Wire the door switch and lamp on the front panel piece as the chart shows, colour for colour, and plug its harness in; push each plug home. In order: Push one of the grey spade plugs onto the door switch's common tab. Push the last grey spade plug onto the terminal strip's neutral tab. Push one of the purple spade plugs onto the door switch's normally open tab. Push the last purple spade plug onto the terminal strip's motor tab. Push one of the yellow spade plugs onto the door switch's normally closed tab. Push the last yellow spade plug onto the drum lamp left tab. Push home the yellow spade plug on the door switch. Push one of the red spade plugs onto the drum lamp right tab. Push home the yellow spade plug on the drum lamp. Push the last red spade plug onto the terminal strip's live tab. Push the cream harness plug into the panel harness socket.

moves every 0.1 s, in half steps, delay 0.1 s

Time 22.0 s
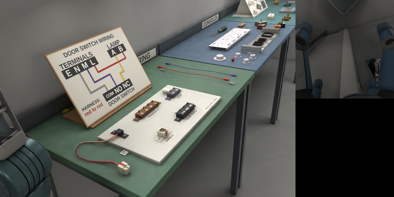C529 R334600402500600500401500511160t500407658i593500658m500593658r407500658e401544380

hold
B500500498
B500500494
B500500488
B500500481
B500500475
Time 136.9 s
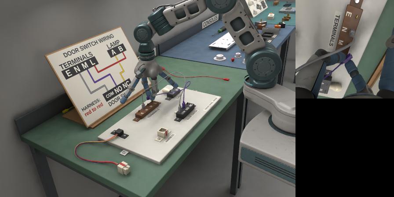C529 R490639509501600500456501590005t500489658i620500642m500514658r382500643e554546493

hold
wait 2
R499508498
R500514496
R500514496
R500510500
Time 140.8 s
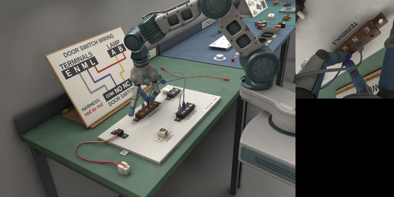C529 R488639504509599512419501559004t500490657i618500644m500514658r387500647e546547485

R495498491487500510500
R495500491486500508500
R496504493488500507500
R497506495490500506500
R498504497493500504500
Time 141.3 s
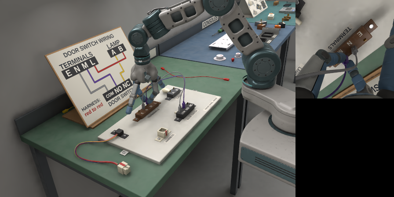C529 R486639502502600502419500559004t500491657i618500644m500514658r387500647e550546489

R499502498497500502500
hold
hold
hold
Rt500505498m500492496
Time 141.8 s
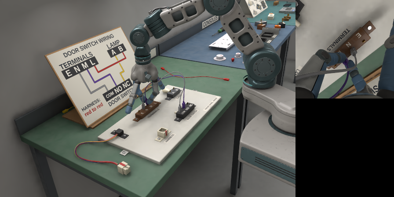C529 R486639501500600499419501559004t500491657i618500644m500514658r387500647e551546490

Rt500510495i499500501m500484491r502500501
R500498500t500516491i497500502m500475485r505500503
R498496501t500517489i495500504m500473482r507500504
R499492505i494500504m500473482r507500504
R500490512i493500505r506500504
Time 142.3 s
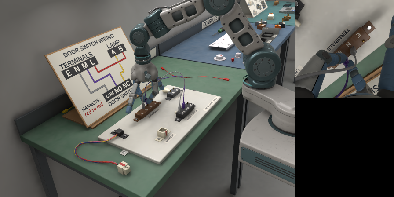C529 R486639502500600499419501559001t500492656i614500647m500513658r393500650e551546490

R502492511i494500504r505500503
Ri493500504r505500503
Rr506500503
Ri495500503r505500503
Ri495500503r504500502
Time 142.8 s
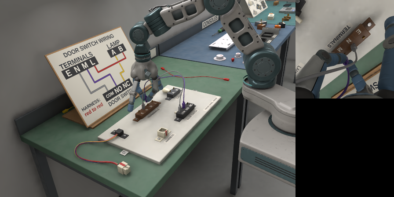C529 R486638503500600499419501559001t500492656i605500652m500513658r401500655e551546491

R502502499499500505500
R505506497497500514500
R508506498495500515500
R508506498496500512500
R502506499
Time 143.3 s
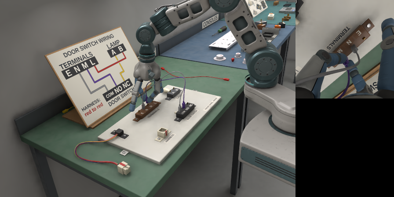C529 R487639503492600497419496559001t500492656i601500655m500513658r403500656e556545492

R502508499
R500514500e499508505
R500520500
hold
hold
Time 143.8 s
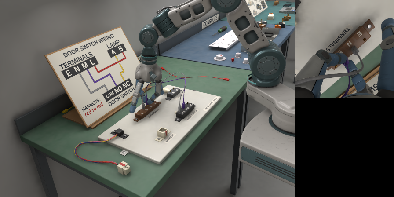C529 R487641503490599497419494559001t500493656i601500655m500513658r403500656e557545493

hold
hold
R500506500t500511494m500479488
R500502500t500508496i499500500m500484491
R500502500t500505498m500487494
Rt500504498m500490495
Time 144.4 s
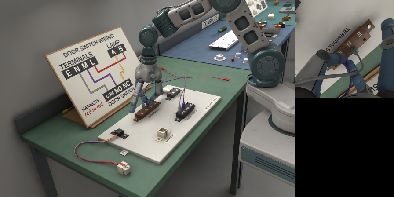C529 R487641502491599496419494559002t500492656i600500655m500514658r403500656e557545493

R500502500t500503499m500492496r498500499
Rt500502499i503500498m500493497r494500497
Ri507500496m500494497r491500495
Rt500502500i509500495m500495498r489500494
Rt500501500i510500494r490500494
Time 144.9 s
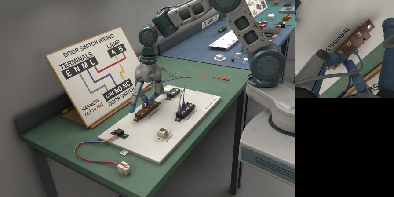C529 R487640502491599496419494559004t500491657i604500653m500514658r397500653e557545493

Ri509500494m500496498r491500494
Ri508500495r492500495
Ri506500496r494500496
Ri504500497r495500497
Ri503500498r497500498
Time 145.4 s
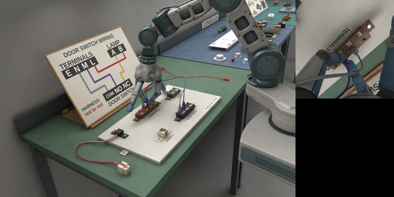C529 R487640502491599496419494559004t500491657i616500645m500514658r384500645e557545493

R500502500i503500498r498500498
R500498500501500497500r497500498
R500496500501500495500i502500498r497500497
R500492500501500495500i503500498r498500498
R500488500503500493500r498500498
R500484500503500493500r499500499
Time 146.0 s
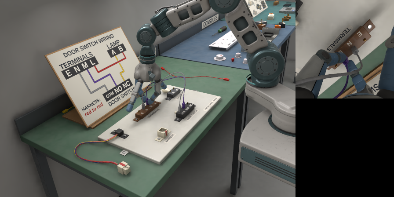C529 R487639503494600497419497559005t500490658i620500642m500514658r380500641e555545492

R497484499504500491500r501500500
R500484500504500491500r501500501
R500490500
R500496500501500497500t500501499
Rm500498499
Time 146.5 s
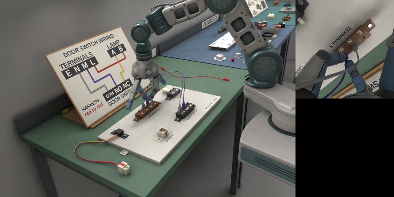C529 R487636502500600500419500558003t500491658i621500641m500513657r380500641e553545491

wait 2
Rt500503499m500496498
Rt500508496i499500501m500488494r502500501
Rt500514492i497500503m500479488r504500503
Rt500517489i494500505m500474483r507500505
Ri492500506r507500505
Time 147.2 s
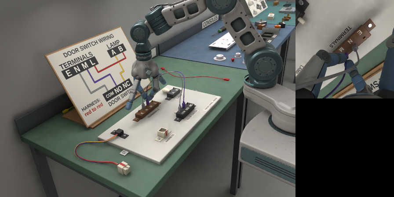C529 R487636503501600500419501558000t500492657i620500642m500512657r382500643e553546491

Ri493500506r507500505
Rt500516490i493500505r507500505
Ri493500505r507500505
Ri496500503r507500504
Ri497500502r507500504
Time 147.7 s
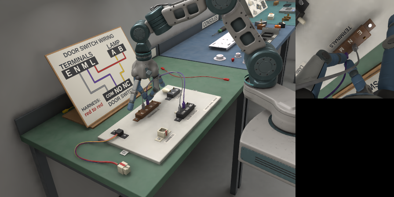C529 R487636503501600500419501558000t500492657i610500649m500511657r392500650e553546491

R499500498i500500499r506500503
R497508499i501500499r506500503
R497514499i499500501r505500502
Ri494500503r504500502
R500512500i495500503
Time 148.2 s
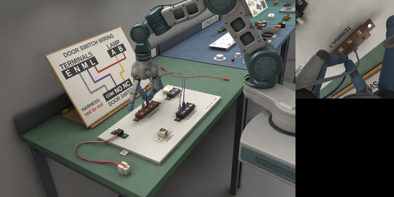C529 R486637502500600500419500558000t500492656i608500651m500511657r401500655e552546491

Ri498500501
Ri497500501
hold
R502514503
R502518503i496500502
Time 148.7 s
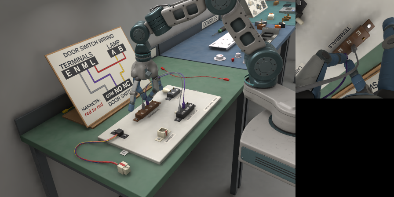C529 R486637502500600500419500558000t500492656i602500654m500511657r403500656e552546491

hold
R502516503
hold
hold
R503520501
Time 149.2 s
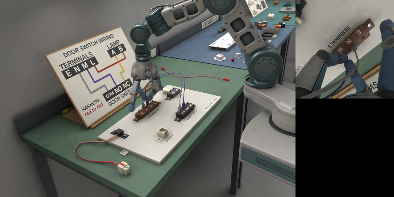C529 R486637503500600500419500558000t500492656i598500656m500511656r403500656e552546491

R504522500
R504522500
hold
hold
R505524501
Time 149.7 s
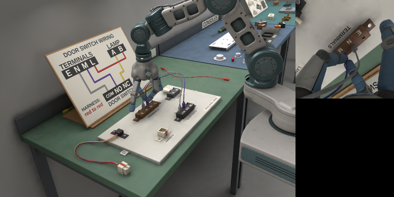C529 R486638503499600500419500558000t500492656i598500656m500511656r403500656e552546491

R505528501
hold
hold
hold
R505528501
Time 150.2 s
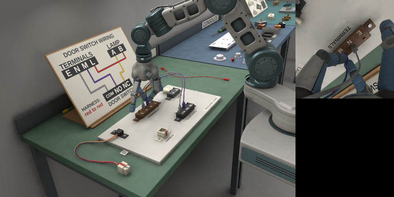C529 R486638503499600500419499558000t500493656i598500656m500511656r403500656e552546491

R507532503
hold
R503524501
hold
hold
R503526501
hold
R504526502
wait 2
R501512502
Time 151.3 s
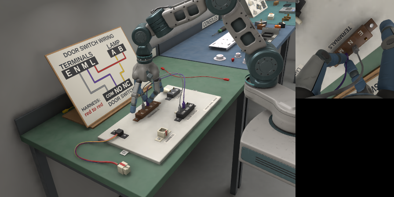C529 R487639503499600500419499558000t500492656i598500656m500511656r403500656e552546491

R500500500
R500496500
R500496500
R500500500i499500500
R500502500
R500504500
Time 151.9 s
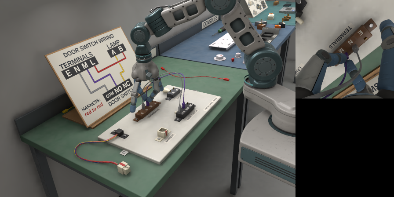C529 R487638503501600500419501558000t500492656i597500656m500512656r403500656e552546491

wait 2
Ri501500500m500475484
Rt500509494i507500497m500482489r493500496
Rt500498499i518500490m500496497r483500490
Rt500489501i520500487m500507501r480500487
Rt500488502i518500487m500509502
Rt500490502i512500490m500510502r488500491
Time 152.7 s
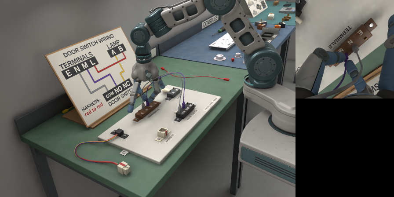C529 R487639503501600500419501559008t500486656i614500646m500514656r387500647e552546491

Rt500496501i508500493m500505501
Rm500501500r495500496
Rt500501500r496500497
hold
hold
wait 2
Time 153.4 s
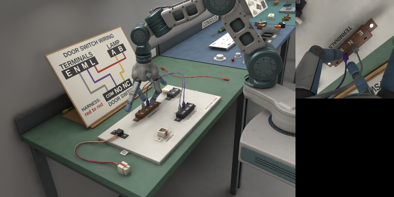C529 R487639503501600500419501558020t500480658i624500638m500520658r376500638e552546491

R500488500
R500474500
R500456500
R500438500
R500416500
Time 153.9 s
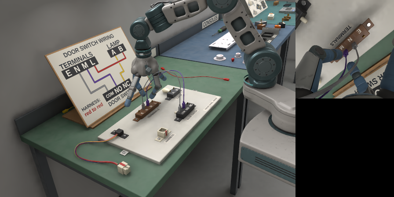C529 R487632503500600500419501558020t500481658i624500638m500520658r376500638e554545491

R500400500
R500386500
R500378500
R502378503e497500499
R510386508500504500500
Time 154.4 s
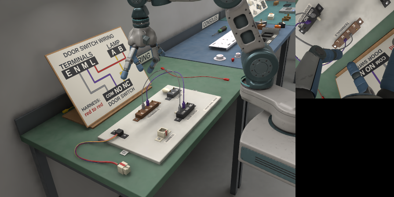C529 R487600503500600500419500558020t500481658i624500638m500520658r376500638e557541489

R542418531499510498500
R576454552499518498500
R599482571500524500500
R604498575500526500500
R603504573499528498500
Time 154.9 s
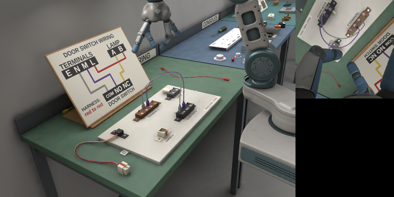C529 R504588515499600500428500569020t500481658i624500638m500520658r376500638e568538491

R603506573499530498500
R602516572500530500500
R599530571502528499500
R592546566501526497500e549494496
R584558561499526498500e541496494
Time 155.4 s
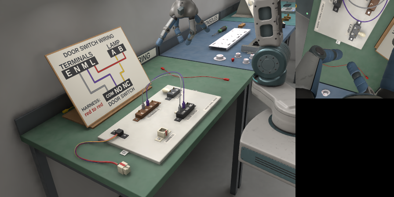C529 R530592534500600500449500586020t500481658i624500638m500520658r376500638e587536493

R581564556500524500500
R586564560500522500500
R589562563500508500500
R587564562500486500500
R583564564503470501500
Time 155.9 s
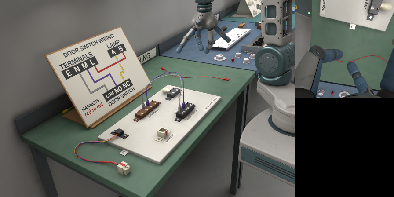C529 R553609550500600499461501592020t500481658i624500638m500520658r376500638e597535495

R578564570505464501500
R532552579515470502500
R471534588526482505500
R428518590533492508500
R413512588537498510500
